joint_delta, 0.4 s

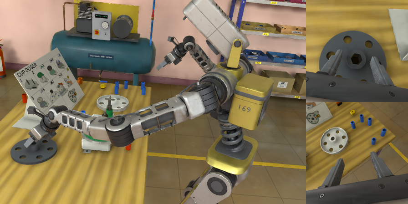R joints 38 46 -16 127 -134 100 34, 478 -261 242, 67 6 -74, 9 -100 0, 60. L joints 59 50 -62 58 -119 44 18, 647 458 57, 63 9 -77, 14 -99 0, 63. Torso joints 424. Base. Camera -235 1090 761, 43 -79 -44, -85 -52 9

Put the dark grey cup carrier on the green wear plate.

L486473498453504466480500
